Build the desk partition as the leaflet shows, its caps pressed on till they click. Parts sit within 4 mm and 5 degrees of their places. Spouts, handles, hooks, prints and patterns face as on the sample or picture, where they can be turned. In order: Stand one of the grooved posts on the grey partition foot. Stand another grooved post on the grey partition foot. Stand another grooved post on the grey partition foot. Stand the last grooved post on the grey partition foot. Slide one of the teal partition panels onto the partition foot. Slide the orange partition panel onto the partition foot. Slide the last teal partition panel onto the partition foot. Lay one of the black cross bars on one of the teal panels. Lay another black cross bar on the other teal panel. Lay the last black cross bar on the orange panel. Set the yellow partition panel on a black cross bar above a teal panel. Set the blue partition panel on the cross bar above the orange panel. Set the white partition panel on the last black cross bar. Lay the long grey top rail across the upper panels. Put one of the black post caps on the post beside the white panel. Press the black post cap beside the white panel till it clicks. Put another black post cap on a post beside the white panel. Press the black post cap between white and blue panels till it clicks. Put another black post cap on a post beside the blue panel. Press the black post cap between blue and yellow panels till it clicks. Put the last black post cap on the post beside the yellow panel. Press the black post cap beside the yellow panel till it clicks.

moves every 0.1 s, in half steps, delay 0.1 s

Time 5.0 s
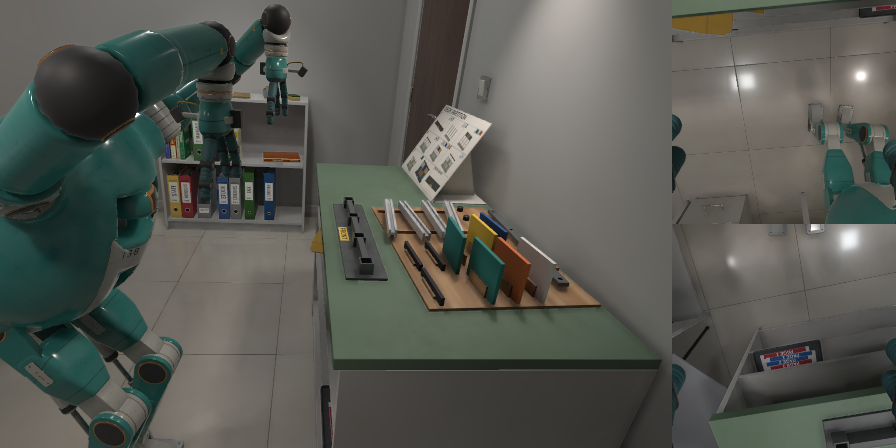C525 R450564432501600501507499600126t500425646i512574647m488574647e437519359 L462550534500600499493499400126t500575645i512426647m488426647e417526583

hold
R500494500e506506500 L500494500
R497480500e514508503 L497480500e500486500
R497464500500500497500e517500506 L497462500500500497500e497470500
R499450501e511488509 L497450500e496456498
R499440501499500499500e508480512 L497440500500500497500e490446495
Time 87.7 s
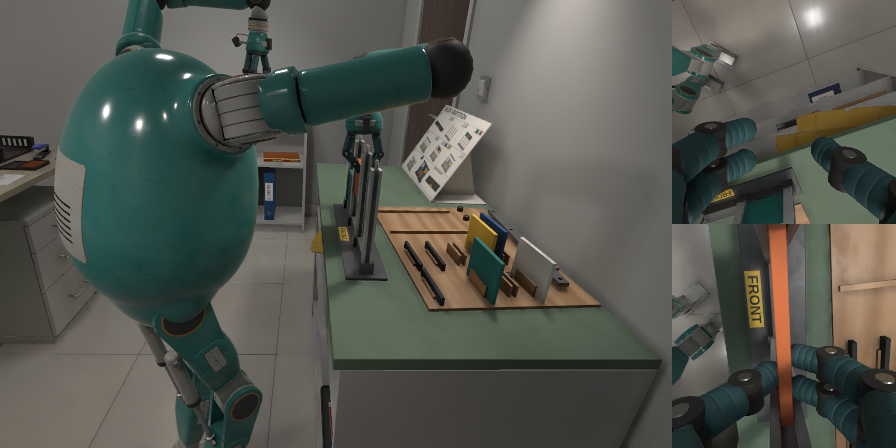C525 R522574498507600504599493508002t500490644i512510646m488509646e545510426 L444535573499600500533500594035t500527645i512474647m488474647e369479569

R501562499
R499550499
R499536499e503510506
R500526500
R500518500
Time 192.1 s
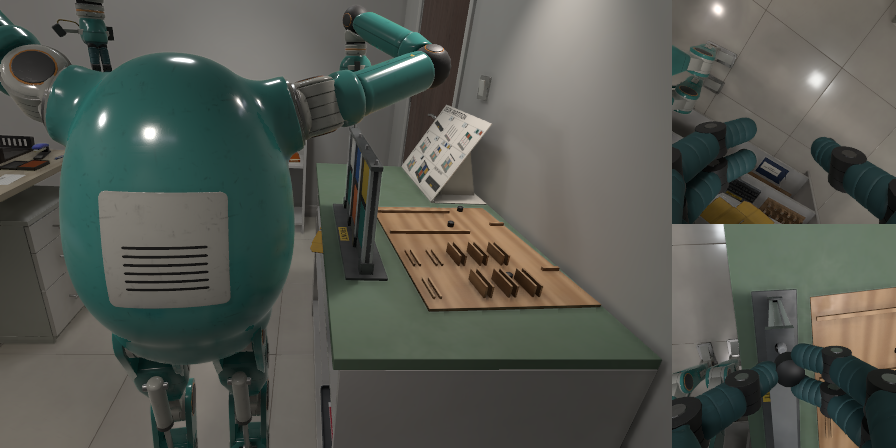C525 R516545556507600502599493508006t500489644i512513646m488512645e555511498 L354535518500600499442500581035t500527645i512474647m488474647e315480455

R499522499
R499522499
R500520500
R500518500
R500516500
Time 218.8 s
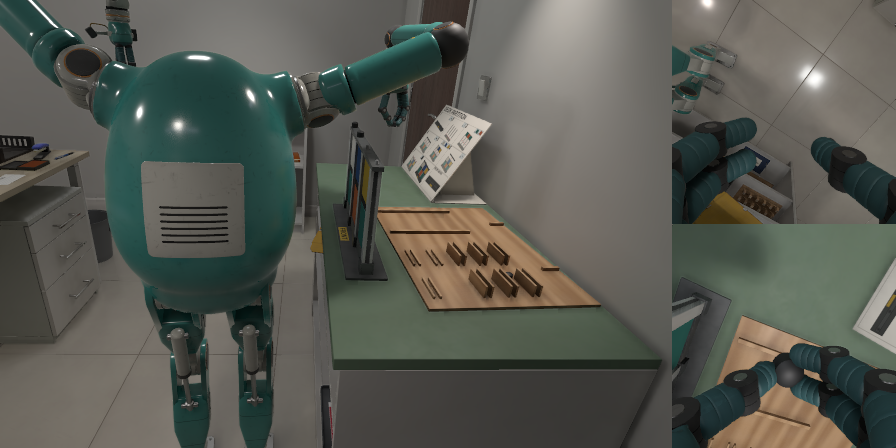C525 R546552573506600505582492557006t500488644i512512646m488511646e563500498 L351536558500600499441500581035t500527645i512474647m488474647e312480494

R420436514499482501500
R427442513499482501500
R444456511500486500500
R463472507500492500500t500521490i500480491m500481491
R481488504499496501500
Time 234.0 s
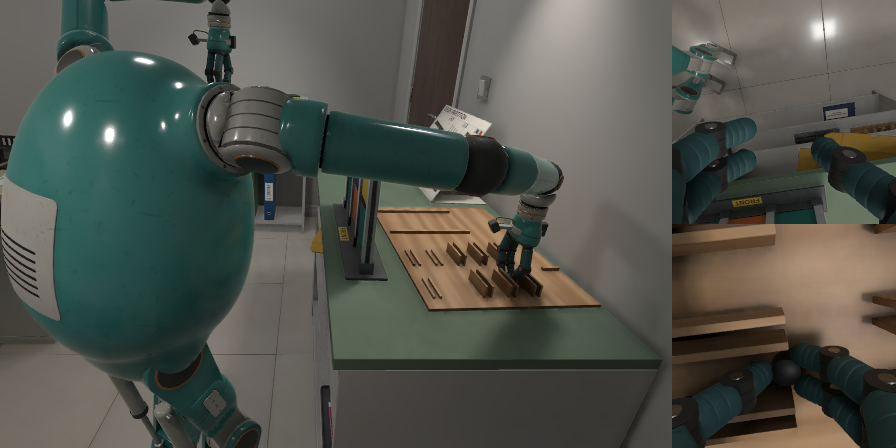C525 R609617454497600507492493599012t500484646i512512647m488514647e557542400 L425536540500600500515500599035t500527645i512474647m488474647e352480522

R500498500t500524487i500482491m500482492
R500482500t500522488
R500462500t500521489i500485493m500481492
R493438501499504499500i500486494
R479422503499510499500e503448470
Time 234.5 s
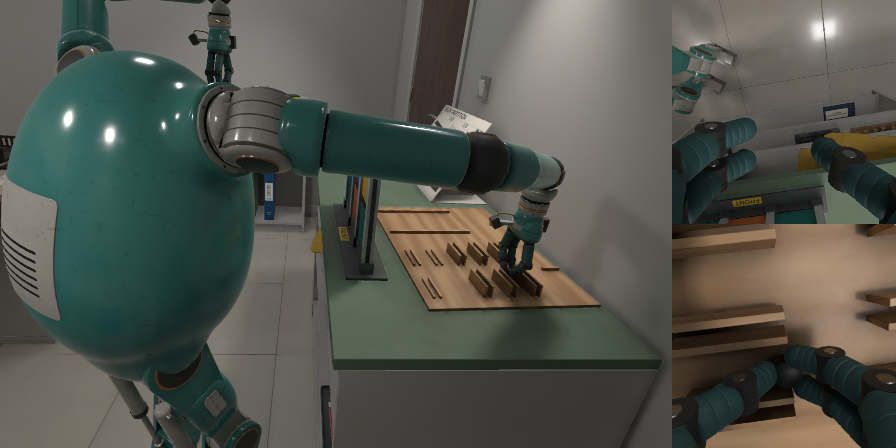C525 R609613454497600507493493599007t500487644i512509645m488513646e557540399 L425536540499600500515500599035t500527645i512474647m488474647e352480522

R453420502500520500500
R429430503500530500500
R418438503500536500500
R419440504501538499500
R421442506500538500500
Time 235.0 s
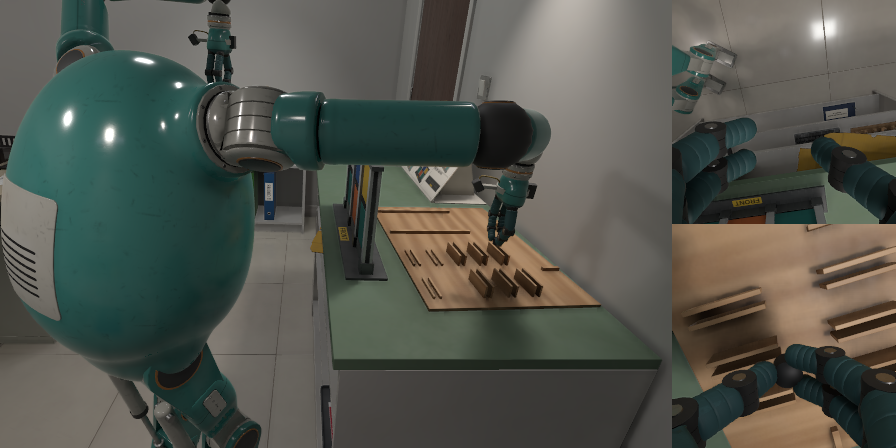C525 R595594454500600507513493599007t500487644i512509645m488513646e557527386 L425536540499600500515501599035t500527645i512474647m488474647e352480522

R421440506501536501500
R423440503501536501500
R425440501501538501500
R428440502501538501500
R432442503501538501500
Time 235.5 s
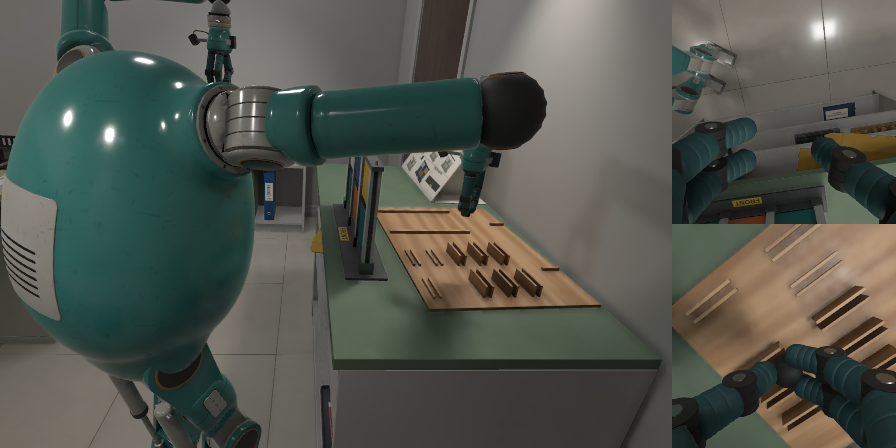C525 R574577455503600508546491588007t500487644i512509645m488513646e554518378 L425536540499600500515501599035t500527645i512474647m488474647e352480522

R433444502501538501500
R435446500501536501500
R435446500501536501500
R438448500501538501500t500520490m500480491
R439452499500538503500e497478511
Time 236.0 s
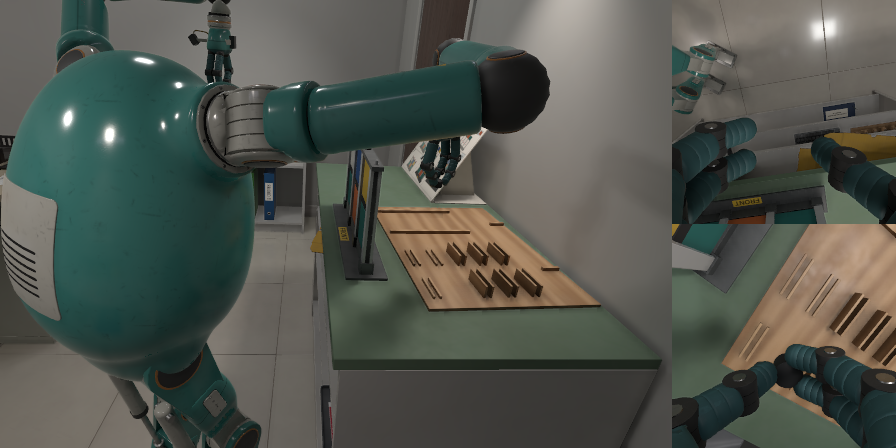C525 R556562455506599508573490568007t500487644i512509645m488513646e553513376 L425536540499600500515500599035t500527645i512474647m488474647e352480522

R441456501500538503500
R439458499500538503500
R438460498499536501500
R438464498499536501500
R441466498499538501500
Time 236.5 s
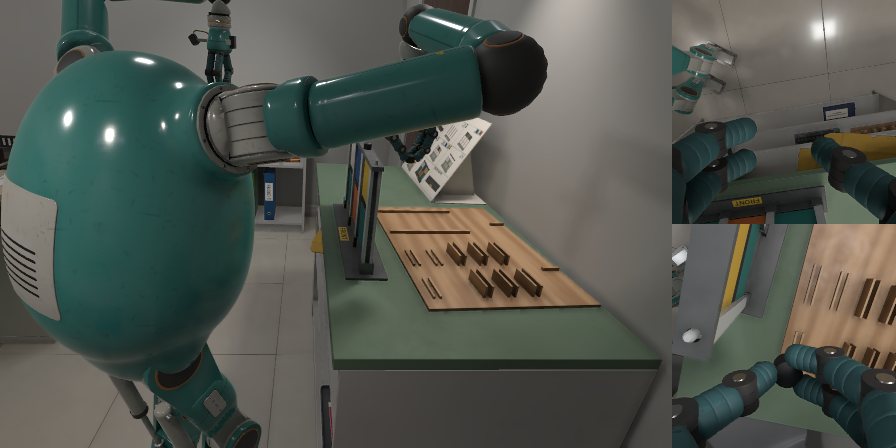C525 R540550455507600506592491539007t500487644i512509645m488513646e552508379 L425536540499600500515500599035t500527645i512474647m488474647e352480522

R443470498497536503500
R448476499497532503500
R460490499499522501500
R477502499500514500500
R492504500
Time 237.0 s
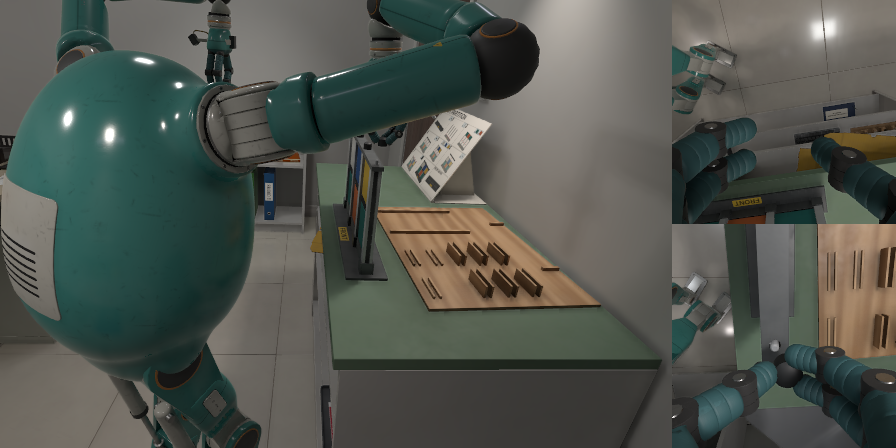C525 R525543454507600503599493511007t500487644i512509645m488513646e552504387 L425536540499600500515500599035t500527645i512474647m488474647e352480522

R497502500
hold
hold
R500510503
R500520503
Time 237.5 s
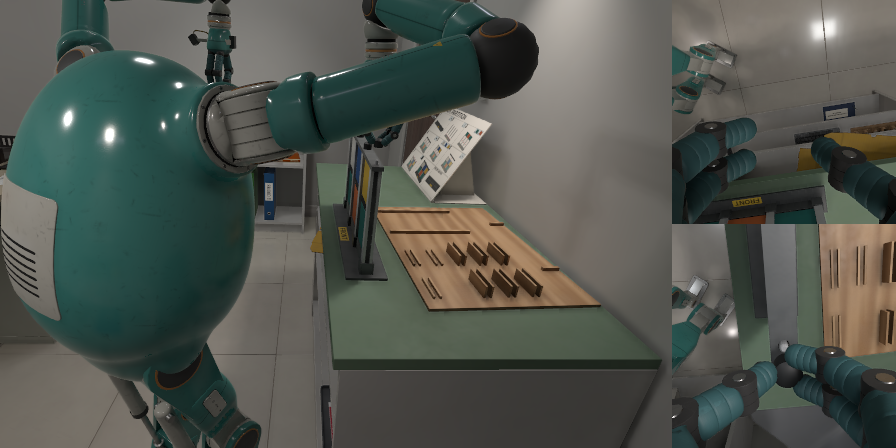C525 R524544454507600503599493508007t500487644i512509645m488513646e552504387 L425536540499600500515500599035t500527645i512474647m488474647e352480522

R500522503i500487494m500479490
R500520500
R500520500
R500520500
R500518500
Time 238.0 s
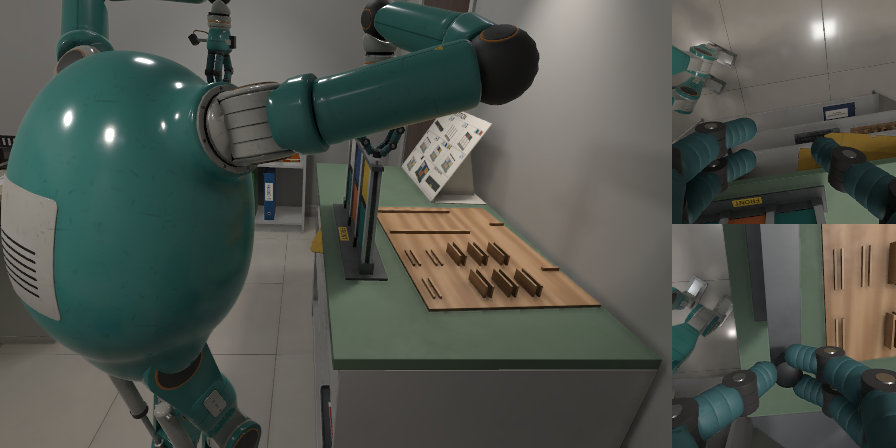C525 R524550454507600503599493508007t500487644i512509645m488513646e553506387 L425536540499600500515500599035t500527645i512474647m488474647e352480522

R500516500
R500510500
hold
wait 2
R500504500
R500508500t500515493i500490496m500484493
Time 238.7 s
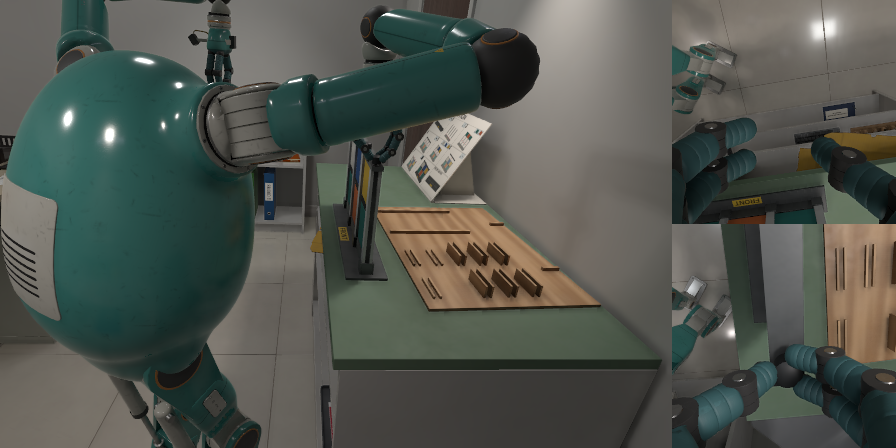C525 R524553454507600503599493508007t500487644i512509645m488513646e553507387 L425536540499600500515500599035t500527645i512474647m488474647e352480522

Rt500505498i500497499m500494498
Rt500499500i500501500m500501500
Rt500498500i500502500m500502500
Rt500497500i500503500m500503500
Rt500496500i500504500m500503500
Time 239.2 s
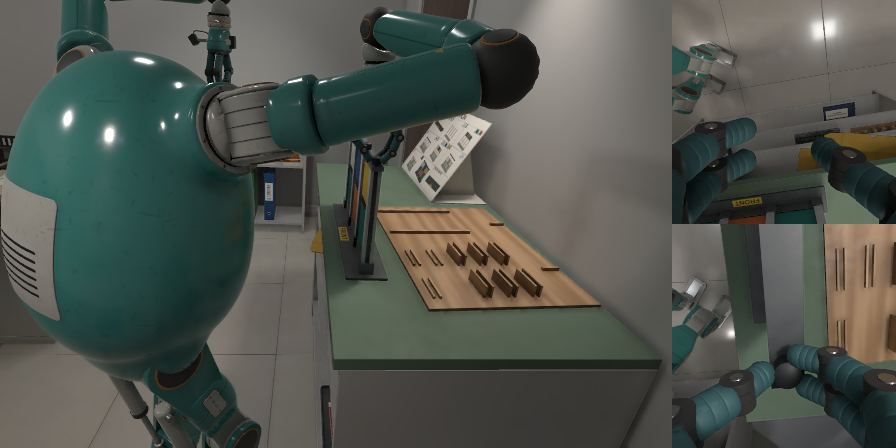C525 R524553454507600503599493508010t500485644i512511645m488515646e553507387 L425536540499600500515501599035t500527645i512474647m488474647e352480522

Rt500486501i500517501m500512500
Rt500488501i500517501
Ri500512500
Ri500505500
hold
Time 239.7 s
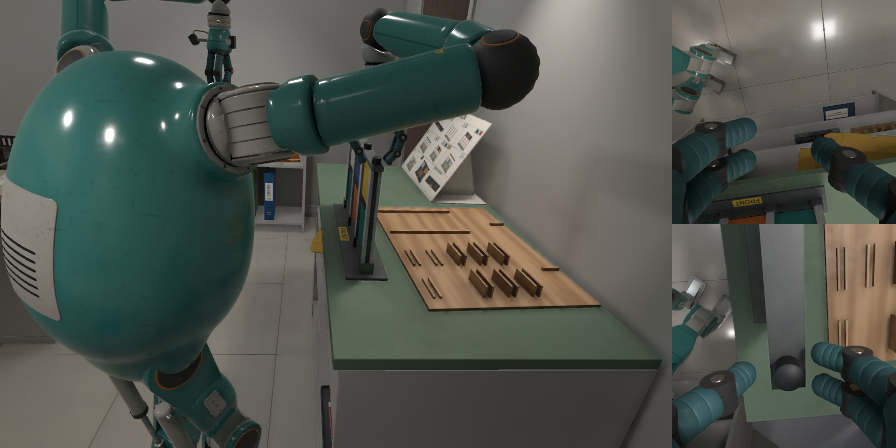C525 R524554454507600503599493508037t500472645i512527646m488527646e553508386 L425536540499600500515500599035t500527645i512474647m488474647e352480522

R500500500499500501500
R501500501498500504500
R503500500500500506500
R503500500500500506500
R503500500498500507500
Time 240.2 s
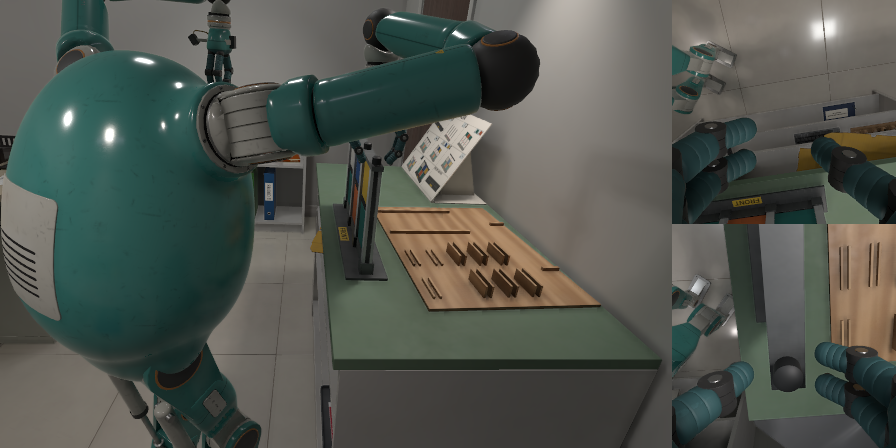C525 R524554454504600502600496508039t500471645i512528646m488528646e553508386 L425536540499600500515500599035t500527645i512474647m488474647e352480522

R503502500498500507500
R501516499500500506500
R500536500
R500558500
R499574499
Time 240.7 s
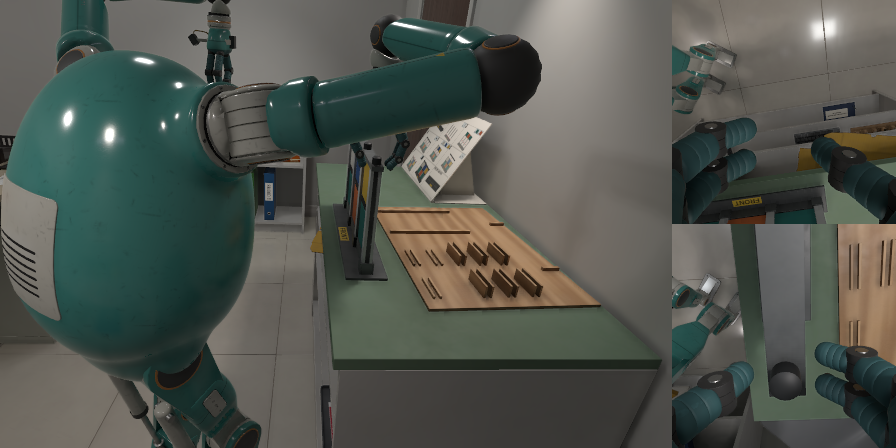C525 R525557454499600501600500508039t500471645i512528646m488528646e554509385 L425536540499600500515500599035t500527645i512474647m488474647e352480522

R499572499e503516497
R500562500
R500544500
R499532499
R500524500
